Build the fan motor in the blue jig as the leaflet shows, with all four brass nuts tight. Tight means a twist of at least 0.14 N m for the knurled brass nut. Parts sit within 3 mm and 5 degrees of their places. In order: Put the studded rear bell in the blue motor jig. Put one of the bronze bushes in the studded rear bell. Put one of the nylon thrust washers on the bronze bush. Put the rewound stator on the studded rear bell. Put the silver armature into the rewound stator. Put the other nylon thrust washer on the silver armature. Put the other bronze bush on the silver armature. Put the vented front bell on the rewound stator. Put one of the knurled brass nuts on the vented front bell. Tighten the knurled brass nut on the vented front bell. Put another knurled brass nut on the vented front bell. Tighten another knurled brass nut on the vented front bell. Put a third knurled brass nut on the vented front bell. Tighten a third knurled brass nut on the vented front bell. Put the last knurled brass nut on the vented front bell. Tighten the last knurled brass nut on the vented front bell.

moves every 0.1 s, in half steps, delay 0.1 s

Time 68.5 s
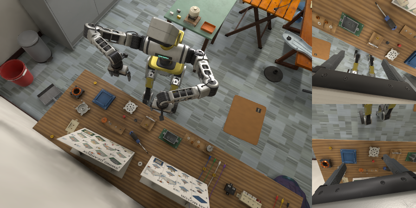C568 R454772405500600500596500471110e410731460 L520781348500600500404500529110e588737372

hold
R490506497500506500500
R476516491500518500500
R454530484500534500500
R433544476500548500500
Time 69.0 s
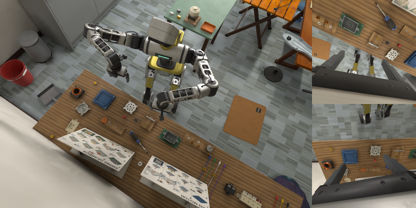C568 R449776403500600500591500459110e409733461 L520781348500600500404500529110e588737372

R421554472500558500500
R414556470500564500500e487526513
R411558469500566500500
R411556469498566501497
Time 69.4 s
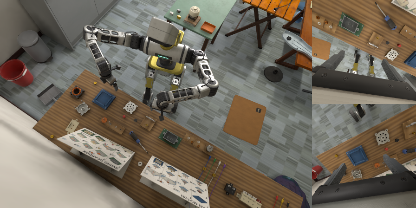C568 R434786397501600500568500427110e406738463 L520781348500600500404500529110e588737372

R411558469499566503500
R411558467501564502497
R411558467500564500500e494528483
R412558466498566501500
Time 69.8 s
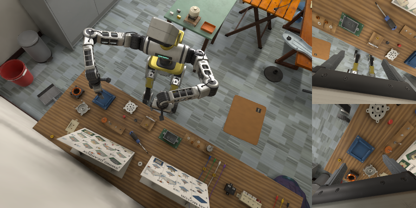C568 R415798391501600501526501403106e405743462 L520781348500600500404500529110e588737372

R413558468499566503500
R413556468499564503500
R411556467498564501500e503530459
R411558467498566501500e506534449
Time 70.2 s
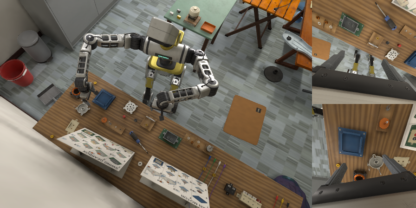C568 R396811384500600500478500402106e405748456 L520781348500600500404500529110e588737372

R415558468500564500500e513532440
R419552468499560503500e519530432
R433542472499550503500
R453530480498534501500
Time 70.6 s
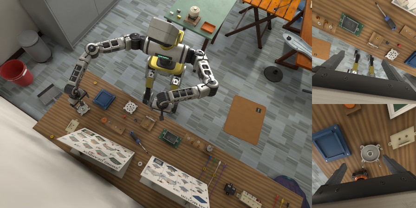C568 R378823378500600501437501422106e407755444 L520781348500600500404500529110e588737372

R477518487498520501500
R491506492
R499500496
hold
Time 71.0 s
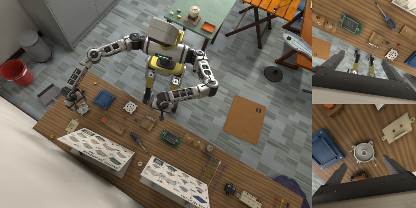C568 R373826376500600500427500431106e410760437 L520781348500600500404500529110e588738372

hold
R499512498
R501532497500498500500
R502550499
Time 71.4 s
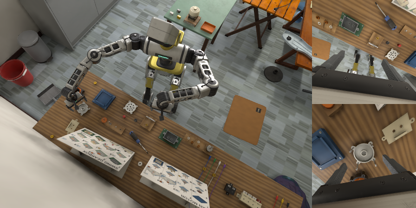C568 R373828376500600500428500431106e410760436 L520781348500600500404500529110e588738372

R500560500500498500500
R500558500
R502550499
R500538500
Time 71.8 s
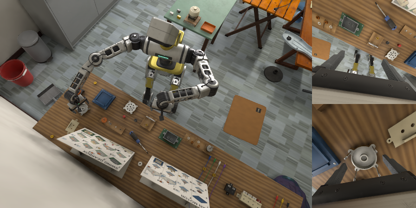C568 R373840376500600500428500430106e411766434 L520781348500600500404500529110e588738372

R500530500
R500518500
hold
hold
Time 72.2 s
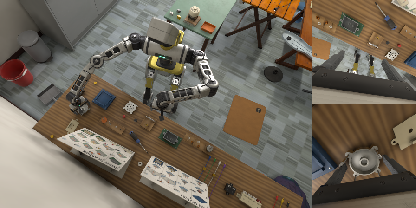C568 R373845376500600500428500430106e413770433 L520781348500600500404500529110e588738372

R500500500500500500460
R500500500500500500460
R500500500500500500460
R500500500500500500490
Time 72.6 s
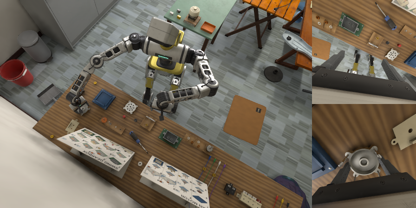C568 R373845376500600500428500430084e413770433 L520781348500600500404500529110e588738372

R500500500500500500490
R500500500500500500490
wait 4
R500480500
R501456502
R508428506500498500500
R523414511500496500500
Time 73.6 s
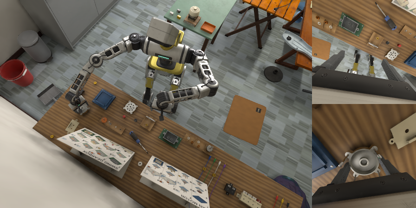C568 R373839376500600500429500430084e410765436 L520781348500600500404500529110e588738372

R544420523500492500500
R563440536500488500500e473448575
R578464543499486498500
R586484547501484497500
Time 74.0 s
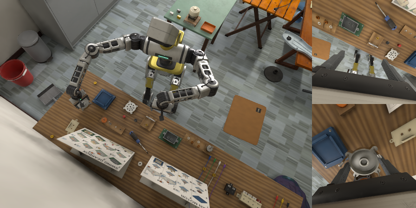C568 R382825380499600500433499426084e406756447 L520781348500600500404500529110e588737372

R589502550501484497500
R586514549502484499500e487516555
R579532545502486499500
R568548538501488497500
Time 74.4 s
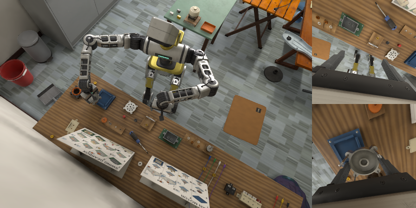C568 R400824391499600500442499419084e402755462 L520781348500600500404500529110e588737372

R549548526499490498500
R531538517
R515520507
hold
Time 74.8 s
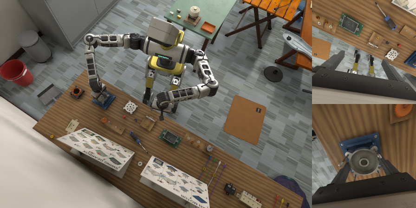C568 R411834397500600500447500415084e401759466 L520781348500600500404500529110e588737372

hold
hold
R498506501500498500500
R498516501
R500520500
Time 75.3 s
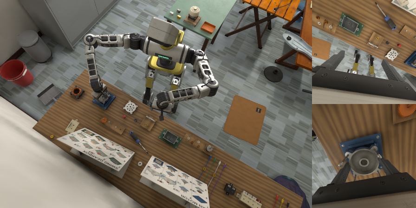C568 R411836397500600500448500415084e401759465 L520781348500600500404500529110e588737372

R500518500
R500516500
R500514500
R500508500
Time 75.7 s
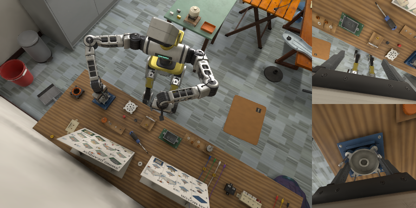C568 R411840397500600500448500415084e401760464 L520781348500600500404500529110e588737372

R500504500501500502518
hold
R500500500500500500500
hold
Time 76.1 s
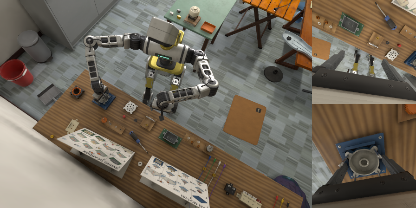C568 R411841397499600500448500414102e401760464 L520781348500600500404500529110e588737372

hold
hold
R500476500 L516510490500492500495
R500450500 L533524480500484500485
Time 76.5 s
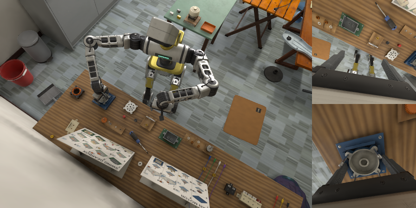C568 R411840397500600500448500415102e401760464 L521781348500600500404500528110e588737372

R500424500 L555538469500474500500
R496406499 L569546462500466500489
R475404502e501476516 L576550457500462500500
R458414506502500499503 L577552455500462500490
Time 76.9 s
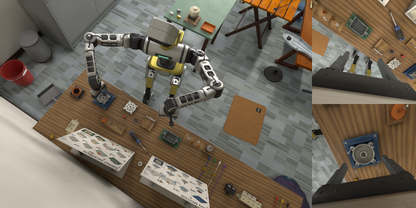C568 R410823397500600500448499414102e401758468 L533790341500600500400500507084e596741372

R456436507 L576552455500464500500
R464458506 L576554455500462500489
R480480503500500500500 L576554455500462500500
R494492500 L577554455500462500489
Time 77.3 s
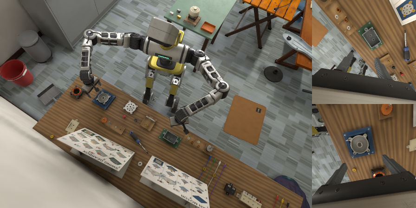C568 R402811398500600500448500414105e401755470 L549801332500600500402500479063e607748373

L577552455500462500500e530522509
L577552455499462498490e527518510
L576552455499462498500e522518509
L576552455500462500490
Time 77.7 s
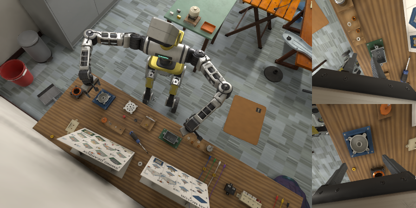C568 R401810398500600500448500414105e401755470 L566812322500600500412500453042e614753375

L577554455500462500500
L577556455498464501495
L572562458497466499500
L566566463499468498500
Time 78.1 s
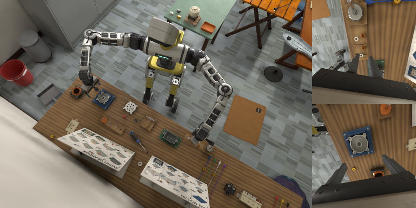C568 R402810398500600500448500414105e401755470 L582824313500600500428500430027e616759375

L549556471500476500500
L531540481498484501500
L514520491
hold
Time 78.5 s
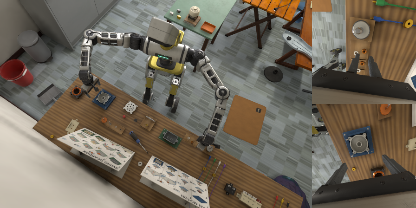C568 R402810398500600500448500414105e401755470 L592835307500600500440500420027e615765374

L499500498500500500500
hold
hold
L500500500500514500500
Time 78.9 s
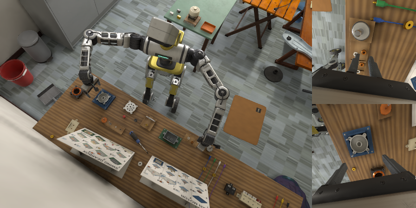C568 R402810398500600500448500414105e401755470 L592835307500600500440500420027e614765374

L500500500500530500500
L500500500500550500500
L500500500500566500500
L501500502500574500500
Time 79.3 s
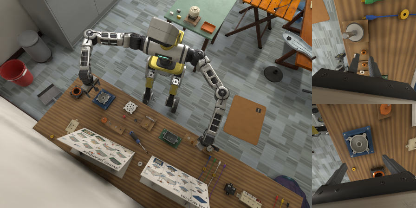C568 R402810398500600500448500414105e401755470 L592835307500600500417500445027e614766374

L501500502499570498500
L500500500500556500500
L497500499500538500500
L498500501500518500500
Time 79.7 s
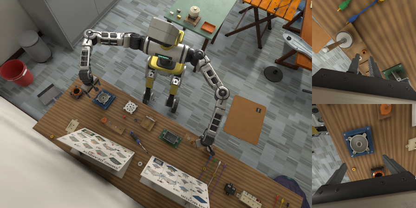C568 R402810398500600500448500414105e401755470 L592835307500600500402500480027e615766374

L500500500500506500500
hold
hold
L500514500500510500500
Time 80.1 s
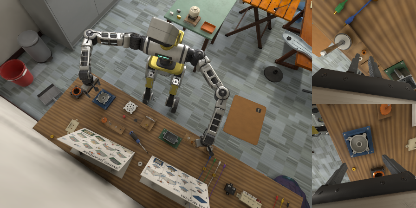C568 R402810398500600500448500414105e401755470 L592835307500600500401500486027e615766374

L500528500500520500500
L500536500500522500500
L500534500500520500500
L500530500500514500500
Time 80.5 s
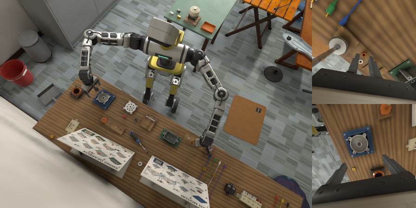C568 R402810398500600500448500414105e401755470 L592841307500600500400500499027e614769374

L500524500
L500514500
hold
hold
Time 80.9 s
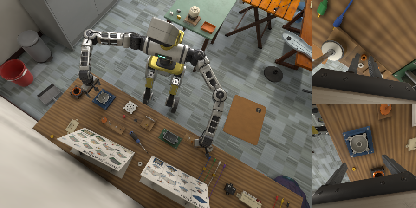C568 R402810398500600500448500414105e401755470 L592845307500600500400500503027e613771373

L500500500500500500473
hold
hold
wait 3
L498476501
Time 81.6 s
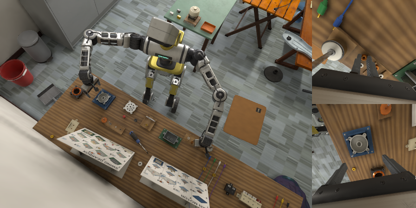C568 R402810398500600500448500414105e401755470 L592845307500600500400500503017e613771373

L497450503e512468504
L486424507
L472412516
L450418526
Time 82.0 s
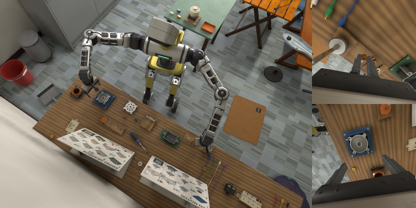C568 R402810398500600500448500414105e401755470 L590833308500600500400500503017e616763375

L429434535
L415456542
L407472544
L404480548
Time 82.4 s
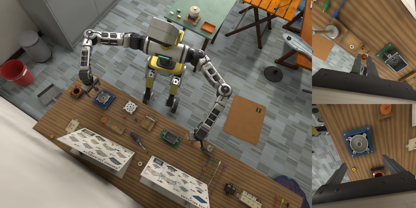C568 R402810398500600500448500414105e401755470 L577821315500600500400500503017e616759375

L404480548e468478488
L404482548e464480487
L404482548
L404484548
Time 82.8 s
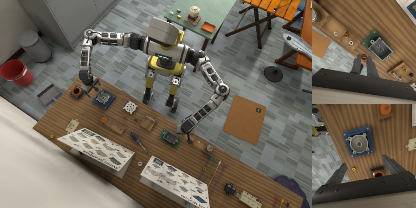C568 R402810398500600500448500414105e401755470 L554817326500600500400500503017e607755372

L404482548
L404482548
L405482545
L406482547
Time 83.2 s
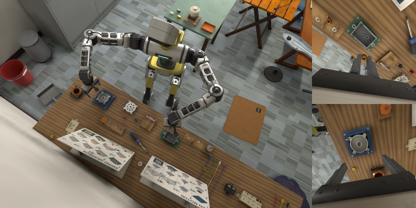C568 R402810398500600500448500414105e401755470 L536813335500600500400500503017e599753369

L404482548e428482495
L404490548
L409500544
L429510535
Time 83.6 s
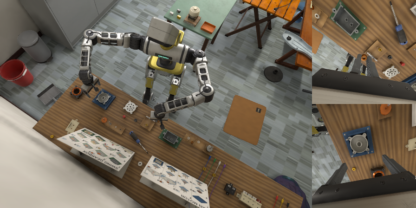C568 R401810398500600500448500414105e401755470 L513810346500600500400500503017e579750368

L453514522
R500500500 L477512512
hold
hold
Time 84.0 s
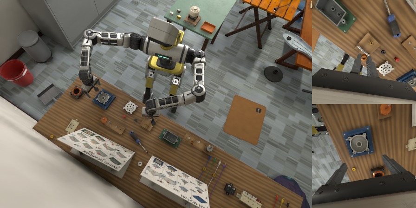C568 R401810398500600500448500414105e401755470 L504813350500600500400500503017e574751368

hold
B498500496
B494500485
B487500470
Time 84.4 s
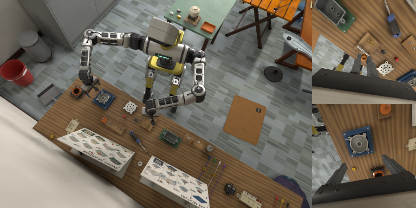C568 R401810399500600500448500415105e402755471 L504813350500600500400500503017e573751368

R498500505 L497498503 B480501455
B474501443
B471502434
R501498502 B469502429
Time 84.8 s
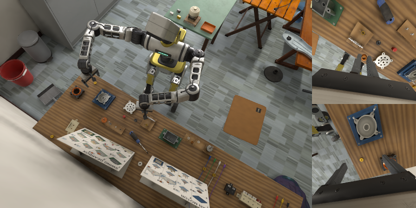C568 R396810423500600500438500422105e405755494 L492813362500600500401500516017e563751371

L500500500 B469502428
B470502431
B473502438
B478501449
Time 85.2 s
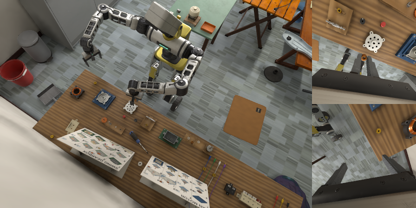C568 R395810465500600500423500436105e419755533 L475812385500600500407500536017e547751379

L501500497 B484501463
R499502496 B491500478
B499500492
R500500494 L501502496 B512500498
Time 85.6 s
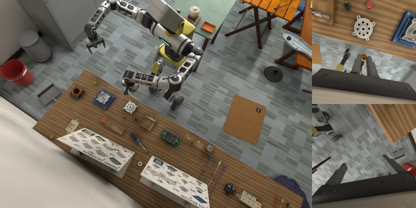C568 R398810488500600500416500446105e430755553 L469812400500600500412500547017e539751385

L501502496 B526500497
B540500494
B550500492
B557499490
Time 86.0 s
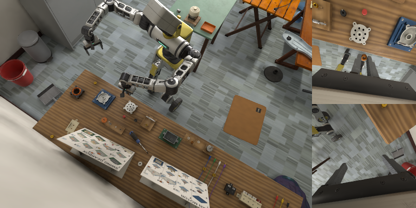C568 R391810482500600500415500447105e424755546 L461812393500600500412500548017e532751378

B560499490
B559499490
B553500491
B543500493
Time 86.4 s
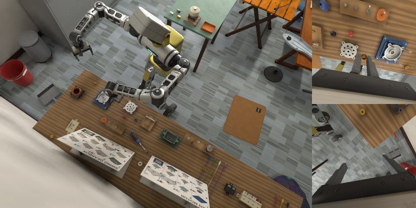C568 R373810468500600500414500449105e408755532 L441813377500600500414500550017e511751360

B530500495
B515500497
hold
hold
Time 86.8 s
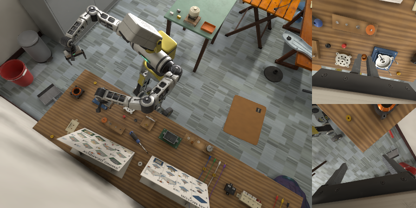C568 R363810461500600500413500451105e399755524 L429813369500600500414500552017e499751350

hold
hold
hold
hold
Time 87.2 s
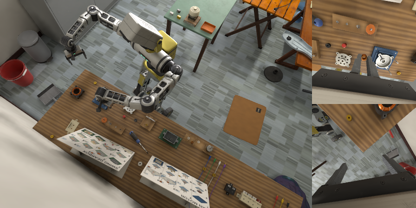C568 R364810461500600500413500451105e399755524 L430813369500600500414500552017e499751351

L499500503
L487504519
L474508541
L456514564
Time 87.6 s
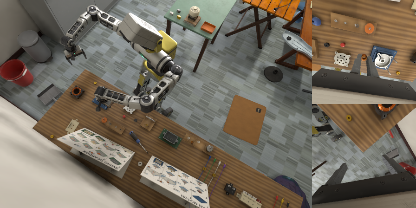C568 R364810461500600500413500451105e399755524 L427813373500600500414500552017e496752353

L445518580
L441518588
L443520587
L456534568
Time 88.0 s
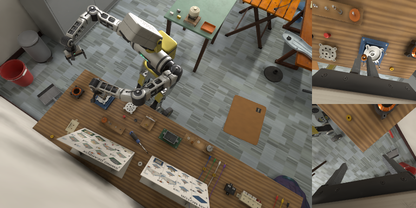C568 R364810461500600500413500451105e399755524 L417817388501600500414500552017e486754362

L469548545
L484558520
L496562506
L500558500
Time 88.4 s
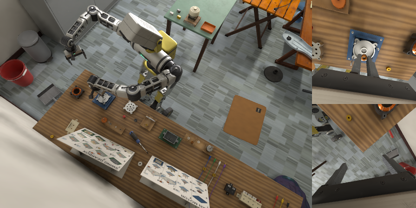C568 R364810461500600500413500451105e399755524 L411827397500600500414500552017e478760372

L500548500
L500528500
hold
hold
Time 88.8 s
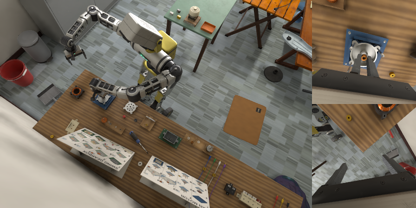C568 R364810461500600500413500451105e399755524 L411836397500600500414500552017e477766373

hold
L502506499
L503512501
L501514502
L500512500
